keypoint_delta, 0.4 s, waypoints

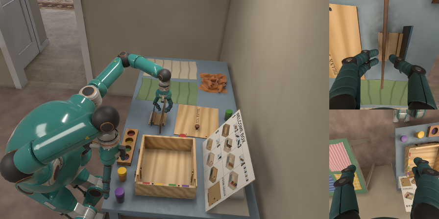R -137 702 527, 0 100 0, 14 0 99, 126, tips 0 -75 146, 12 74 147, -12 74 147. L 27 995 1222, 0 100 0, -99 -1 12, 22, tips 0 19 144, 12 -20 146, -12 -20 146. Base. Camera 1090, 2 63 77, 100 -4 0

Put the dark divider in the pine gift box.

R500500500500500500500500500 L500521501495499499504499497t500502501i500499501m500499501 B500500500
